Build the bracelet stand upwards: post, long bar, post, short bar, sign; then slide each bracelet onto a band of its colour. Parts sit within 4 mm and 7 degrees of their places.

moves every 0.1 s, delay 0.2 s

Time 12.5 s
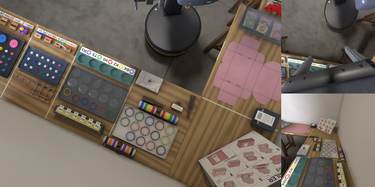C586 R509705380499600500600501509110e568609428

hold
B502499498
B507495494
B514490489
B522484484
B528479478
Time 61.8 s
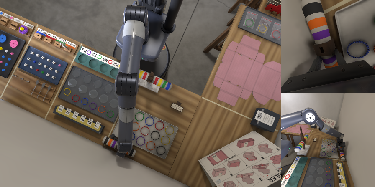C586 R470763182485594468540535585043e486667275

R520453533501500500500
R523454542
R523457546502500500500
R521460548
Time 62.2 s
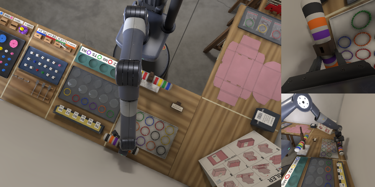C586 R479741197485594469540534585043e491645286

R521461550
R521461551
R522463551501500501500
R521464551
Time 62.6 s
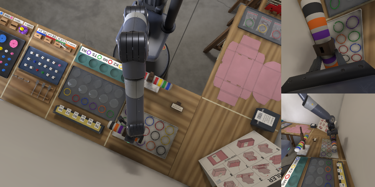C586 R489725218485594470540533586043e495625304

R522464552
R521464551
R521464551
R521464552500500500500
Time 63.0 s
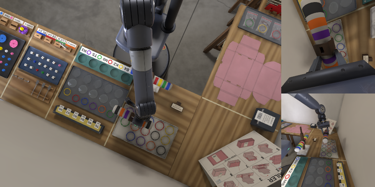C586 R498711237485594470539534586043e498613327

R521465552
R520467549500499500500
R518469545
R513476534500500499500
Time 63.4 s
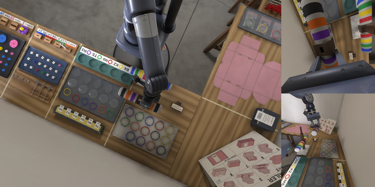C586 R507696259485594469539534585043e496607352

R509484522500500499500
R504492511
R501498504
hold
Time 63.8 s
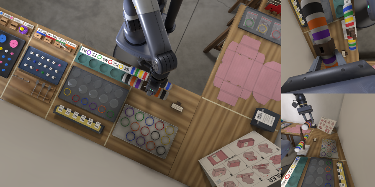C586 R512689270485594469539534585043e493606363

hold
hold
R499499500
R499499499
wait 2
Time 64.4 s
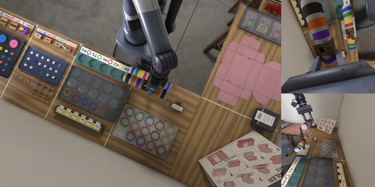C586 R512689270485594469539534586043e493606363

hold
R503501509
R508502519
R513503529
R515504535
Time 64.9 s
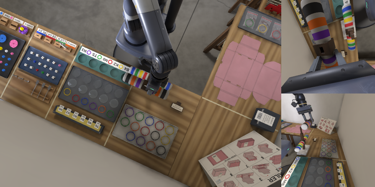C586 R513690273485594469539534585043e492606365

R513507533
R510510525
R505510514
R501509505
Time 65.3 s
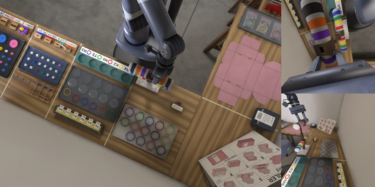C586 R519692286485594469539535585043e487607372

R500507500
R499508500
R499510500
R499513500
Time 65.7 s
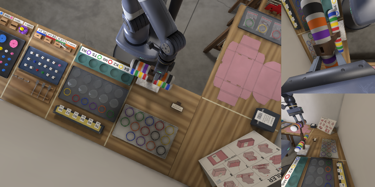C586 R520697288486594469539534586043e487607371

R500516500
R499518501
R499518501
R499518500
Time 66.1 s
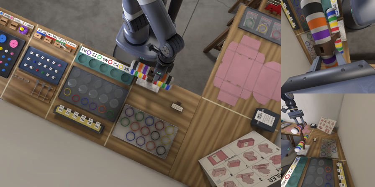C586 R520703288485594469539534586043e490606368

R500517500
R499515500
R499508500
hold
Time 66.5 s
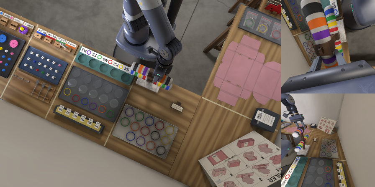C586 R520711288485594469539534586043e492606363

hold
R499501501500500499519
hold
hold
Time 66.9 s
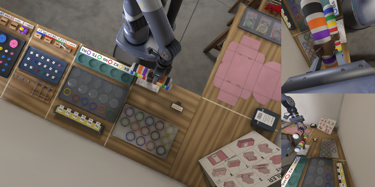C586 R520712288486594469539534585044e493606363

hold
R500497501
R501488504
R504480506
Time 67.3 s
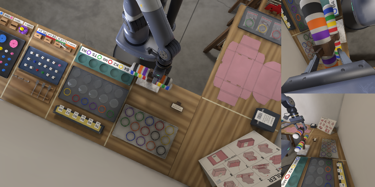C586 R520712288486594469539534585062e492606363

R509479504502504500500
R516482499505508499500
R525492491508514498500
R531502483510520497533
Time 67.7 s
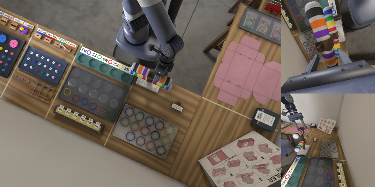C586 R523704289485595471543532584062e491606365

R532511477511524497500
R529518474511526497500
R523524472511526497500
R519528471511526497500
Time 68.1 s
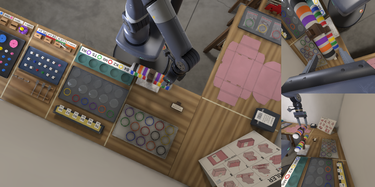C586 R537706281484598491568518571080e506608344

R516532471510526498500
R514536471510526498500
R512539472510526498500
R511539473510525498500
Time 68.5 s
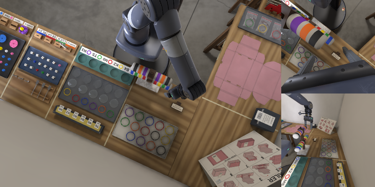C586 R545719268488598514591506540095e517619320

R511540473511525498500
R512542472511526498500
R512542473510526498500
R512542474510526498500
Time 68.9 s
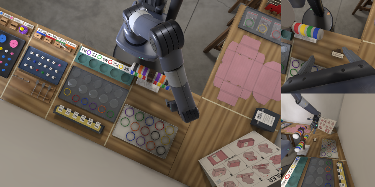C586 R550737256500594533600500503095e522637298

R511539478509523498500
R510537483507520499500
R508528492504514499500
R506519499502508499500
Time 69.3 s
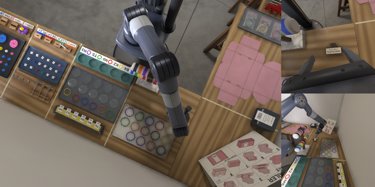C586 R555755245516588544594500466095e522657284

R503509501
hold
hold
hold
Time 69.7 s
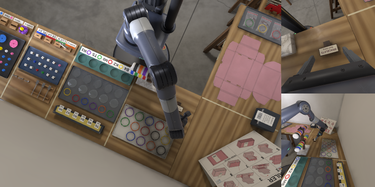C586 R558763243522587545590500456095e523662281

hold
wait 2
R500499502
hold
hold
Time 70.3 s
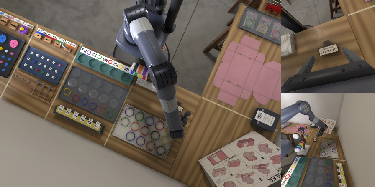C586 R558763243521587545590500457095e523662282

hold
R501507505
R502514509501501499500
R504518511
R504518511
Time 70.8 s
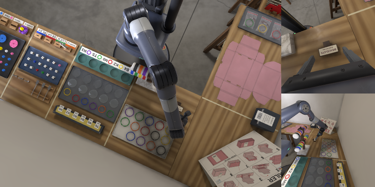C586 R558765245522587545590500456095e523663281

R504516510
R502513509
R501506505
hold
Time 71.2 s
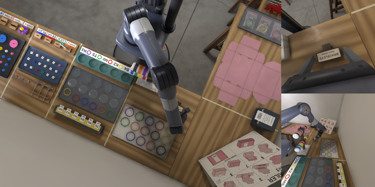C586 R560773249523586545590500456095e525665281

R500499501
R500500501500500500460
R500500501500500500460
R499499501500500500460
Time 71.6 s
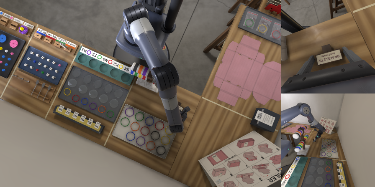C586 R560774249523586545590500456089e525666281

R499499501500500500460
R499499501500500500490
R500499501500500500490
R500499501500500500490
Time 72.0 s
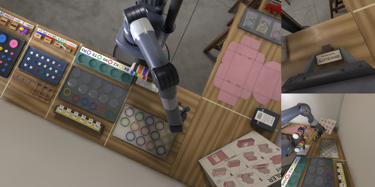C586 R560774249522586546590500456079e525666281

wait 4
R499488500
R499476501499500501500
R496463502496500502500
R492455503492500504500
R486448506487500507500
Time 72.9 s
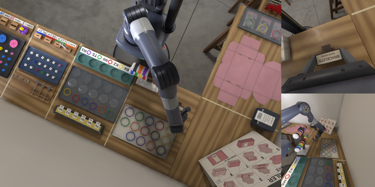C586 R560768250522587545590500456079e524658284

R480445509482500510500
R477444511479500512500
R476444512478500513500
R475445513478499512500
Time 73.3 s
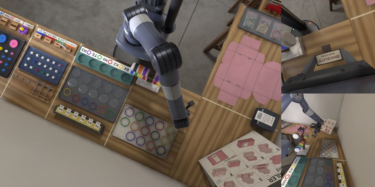C586 R552742253509598520589501455079e520632302

R474446514477499512500
R474449514477499512500
R473451515477499512500
R473453518477500512500
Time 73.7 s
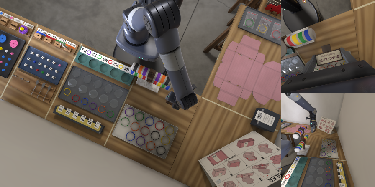C586 R543722258493599490589502455079e513614328

R473456521476499511500
R473460525476499511500
R472464530476499510500
R472468536477499510500
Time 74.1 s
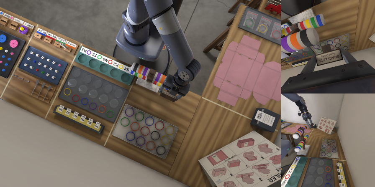C586 R531702266477587456590501456079e500607353

R471472540478499509500
R473480539481499508500
R476490532485499507500
R483499522489500506500
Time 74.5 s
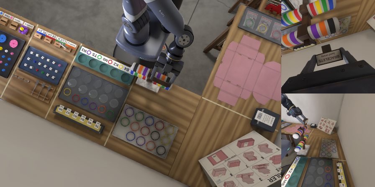C586 R520689283467563429590499457079e481608370

R490506512494501503500
R496506504498501502500
R498503501
hold
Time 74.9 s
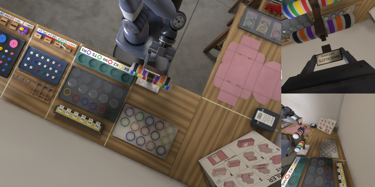C586 R514689291464550421591499458079e477608370

hold
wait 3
R499500499
hold
R500500500
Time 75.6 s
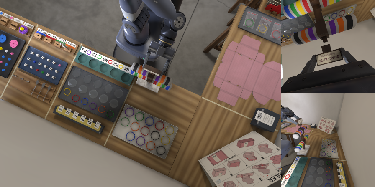C586 R514689291463550422591500457079e477608370

hold
hold
R499501500
R500503500
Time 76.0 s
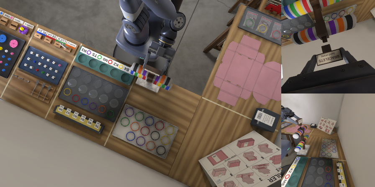C586 R514689291463550422591500457079e477608370

R501505500499500500500
R500505501
R499505501
R499505500
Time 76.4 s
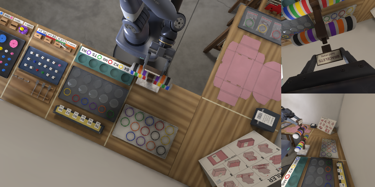C586 R514691291463549421591499457079e479608369

R500505500
R499505500
R499505500
R499505500
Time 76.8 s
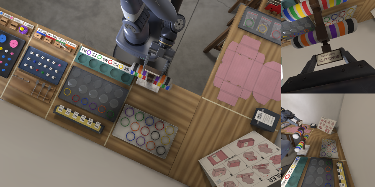C586 R514693291463549421591499458079e481607367

R500505500
R500505500
R499505500
R499505500
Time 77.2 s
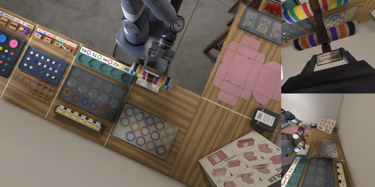C586 R514696291463549421591499458079e484607366

R499504500
hold
hold
R499501500500500500517
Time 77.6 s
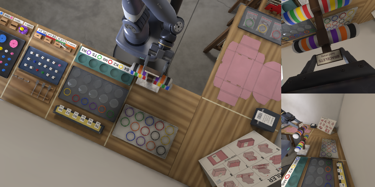C586 R514697291463549421591499458079e486607365

hold
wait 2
R499500500
hold
R500498502
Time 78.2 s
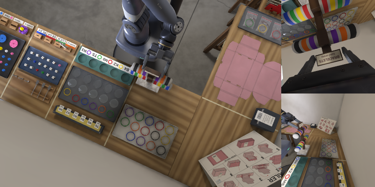C586 R514698291463549421591499458096e486607365

R504494509
R507489516500500499500
R506484518500502496500
R501482516500505492500
